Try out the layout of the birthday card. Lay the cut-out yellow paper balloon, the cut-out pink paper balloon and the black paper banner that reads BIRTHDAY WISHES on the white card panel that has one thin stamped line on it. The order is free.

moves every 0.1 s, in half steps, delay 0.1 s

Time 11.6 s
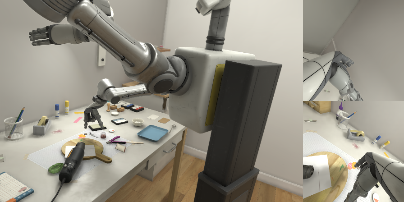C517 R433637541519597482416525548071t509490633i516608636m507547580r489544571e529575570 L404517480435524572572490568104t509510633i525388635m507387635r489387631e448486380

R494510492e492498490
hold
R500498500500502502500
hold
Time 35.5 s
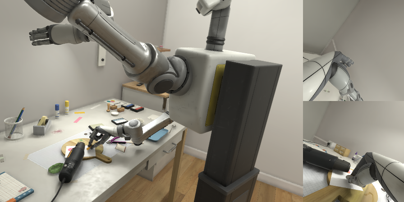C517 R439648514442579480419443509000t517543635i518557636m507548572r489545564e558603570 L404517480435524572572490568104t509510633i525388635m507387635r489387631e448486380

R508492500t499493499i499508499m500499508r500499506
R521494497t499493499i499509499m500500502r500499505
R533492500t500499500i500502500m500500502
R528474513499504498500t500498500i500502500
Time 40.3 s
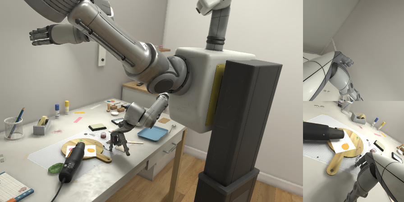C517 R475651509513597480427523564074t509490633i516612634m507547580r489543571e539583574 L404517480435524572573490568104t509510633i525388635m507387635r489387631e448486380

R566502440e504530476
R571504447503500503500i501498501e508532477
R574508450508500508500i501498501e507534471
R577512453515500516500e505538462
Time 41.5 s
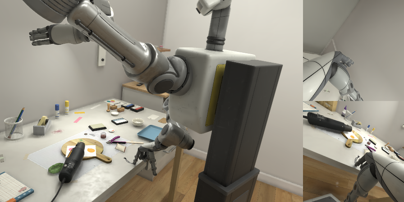C517 R507653485497600493426503567073t509490633i517611635m507547580r489543571e542600558 L404517480435524572573490568104t509510633i525388635m507387635r489387631e447486380

R498480516516486512500t502510501i500493501
R497482520520484517500t502510500i500491500
R497486522520482517500t502509500i500490500
R495492519519484515500t500502500i500498500m500500499r500500499e486482507
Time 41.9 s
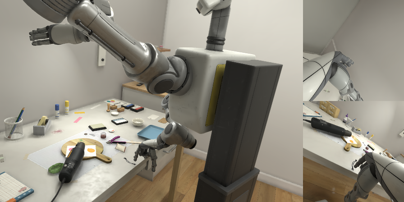C517 R506650488490600501421491561059t510500634i517603636m507547580r489543571e539596559 L404517480435524572572490568104t509510633i525388635m507387635r489387631e448486380

R493494519518486513500i500501500m500501500r499500500e500494508
R497496514512490509500t500502500i500499500m500501500r499500500e511504507
R500496508507494506500t500503500i500498500m499500500r501500500e511506507
Rt500506500i500495500m500500497r501500497e507506504
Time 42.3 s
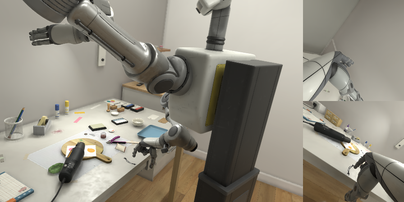C517 R504649493481597511417477550054t511503634i516599636m507547580r489543571e538595560 L404517480435524572573490568104t509510633i525388635m507387635r489387631e447486380

R501498502501498502500t500500499i500500499m500499500r501500500
Rt499500500i500501500
Rt500505500i500495500m500499500r499500500
Rt500499500i500499500m500500501r500500501
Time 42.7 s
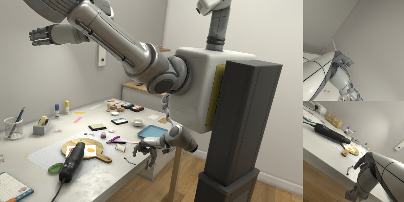C517 R504648493479597513416475548050t511506634i516598636m507547580r490543571e539595561 L404517480435524572572490568104t509510633i525388635m507387635r489387631e448486380

Rt500499500r500500501
R500500500t500501500i500501500r500500501
R498504500501500502500t501506500i500496500e509510496
R496508501503500505500t502509500i500492500e516518496
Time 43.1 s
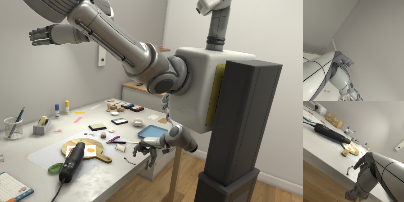C517 R504648493479597513416475549048t511507634i516595635m507547580r489543571e539595561 L404517480435524572572490568104t509510633i525388635m507387635r489387631e448486380

R496510501504500507500t502510500i500489500e518520494
R494510501504500509500t502510500i500489500e514516493
R492510498504500509500t502509500i500489500e512516493
R490512498504500509500t501507500i500495500e513516491
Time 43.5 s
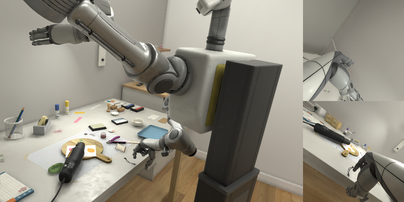C517 R502651494474595515418470548029t513519634i517583636m507547580r489543571e542600559 L404517480435524572572490568104t509510633i525388635m507387635r489387631e448486380

R490512498504500509500t500499500i500496500e515516491
R492510500504500509500t500501500e514514493
R492510500504500507500i500496500e512516493
R492510500506500508500t500504499i500495499m500500497r500500498e512516493
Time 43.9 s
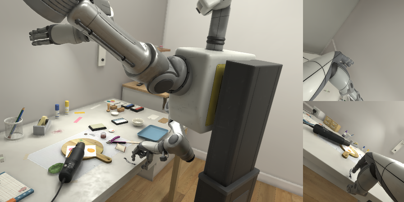C517 R499653493468593518420463547024t514522634i517578636m507547580r489543571e545603558 L404517480435524572572490568104t509510633i525388635m507387635r489387631e448486380

R492508498506500510500t500501500i499500500m500501500r501500500e515516491
R494510499504500509500t500501500m500500501r500500501e515514491
R494510501504498509500m500500502r500500501e516512496
R498510501504498509500e516514496
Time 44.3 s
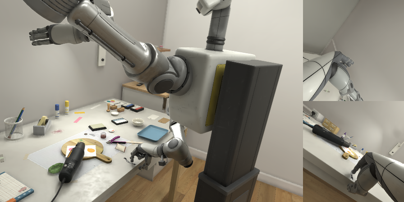C517 R497655493464591521422458546021t514524634i516576636m507547580r490543571e548605556 L404517480435524572572490568104t509510633i525388635m507387635r489387631e448486380

R500510502504500507500e518516494
R502510500502500507500e518516494
R502510500502500507500e520514495
R504508499503500505500e520514493
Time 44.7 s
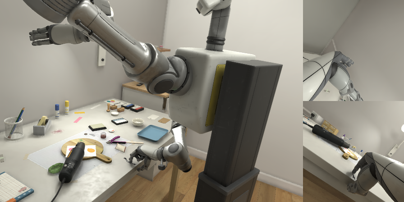C517 R496657494458588524424452544021t514525634i516577636m507547580r489543571e552609555 L404517480435524572572490568104t509510633i525388635m507387635r489387631e448486380

R509506496e522516493
R514504493e522518493
R519502490i501496499e525518492
R521500491i501494499e527518492
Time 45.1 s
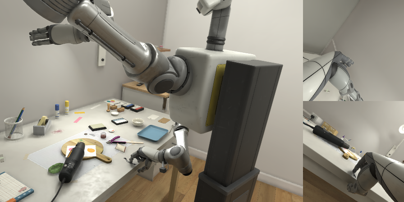C517 R497658493457587525425450543023t514525634i515581636m507547580r489543571e555612553 L404517480435524572572490568104t509510633i525388635m507387635r489387631e447486380

R519502490i501493499e525516492
R514498493i501493499e522514495
R507492498e519510497
R504490501501500502500t500502500i500499500e517508498
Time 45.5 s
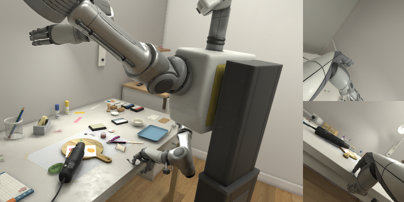C517 R500658491457587525425450543022t514525634i516579635m507547580r489543571e560615552 L404517480435524572573490568104t509510633i525388635m507387635r489387631e448486380

R501494502502500507500t500503500i500498500m500500499r500500499e515508498
R501496502504500509500t500504500m500500497r500500497e517510496
R501498502505500512500t500501500m500501500r500500501
R503498503507500512500t500503500i499497500m500500501r500500501e518508494
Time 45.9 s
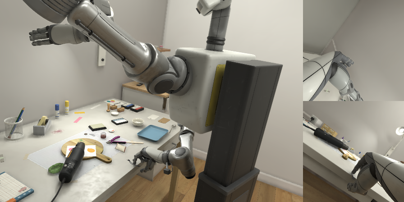C517 R500656491454585526427447543018t515527634i517575635m507547579r489543570e564617551 L404517480435524572572490568104t509510633i525388635m507387635r489387631e448486380

R503500503507500512500t500504500e520510493
R501500504505500512500i500497500e520510495
R499500504505500512500t500504500i500496500e516508494
R500500502504500507500t500503500i500496500
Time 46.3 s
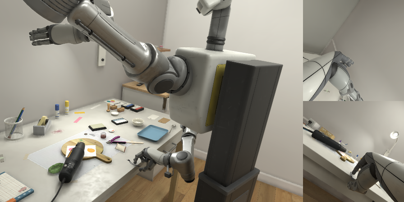C517 R500656492447579530431439540013t515531634i516572635m507547580r489543571e568619550 L404517480435524572573490568104t509510633i525388635m507387635r489387631e447486380

R500500502503500505500t500503500i500496500e516508496
R498498501t500503500i500496500e519508497
R500498502t500503500i500496500e521508497
R502496500t500503500i500496500e517506496
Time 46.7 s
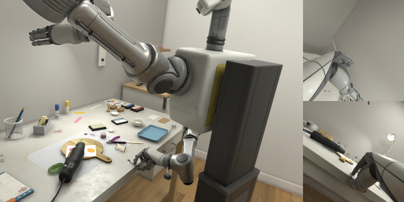C517 R499656493444577532434436539006t516535634i517567635m507547580r489543571e572621548 L404517480435524572572490568104t509510633i525388635m507387635r489387631e447486380

R504494501t501503500i501496500e517508496
R502490499t501503500i501496500e517506496
R502488499t501503500i501496500e517506496
R504484499t500503500i500496500e517506496
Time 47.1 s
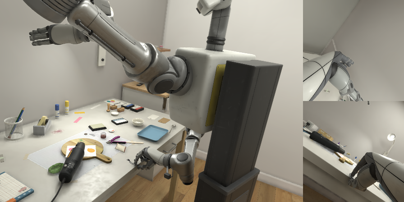C517 R499655493444577532434436538001t517538634i517563635m507547580r489543571e575622548 L404517480435524572573490568104t509510633i525388635m507387635r489387631e447486380

R506482499t500503500i500496500e517506496
R504478499t500503500i500496500e516506496
R504476499t501504500i501495500e516506496
R504478499i501495499e516506494
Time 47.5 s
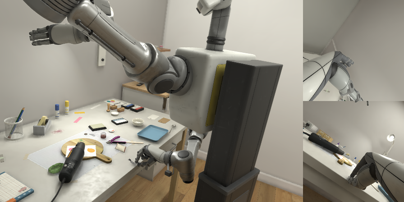C517 R500652493444577532434436539000t517541634i518558636m507547580r489543571e579623547 L404517480435524572573490568104t509510633i525388635m507387635r489387631e447486380

R504482499t501504500i501494499e518506492
R502488499t501505500e514504493
Rt501506500
Rt501507499
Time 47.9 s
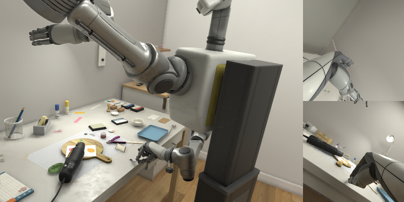C517 R500648493444577532434436539000t517543635i518557636m507547580r489543571e582624546 L404517480435524572573490568104t509510633i525388635m507387635r489387631e447486380

Rt501506498
Rt501508497i501492497m500500497r500500497
hold
Ri501493498m500500496r500500497
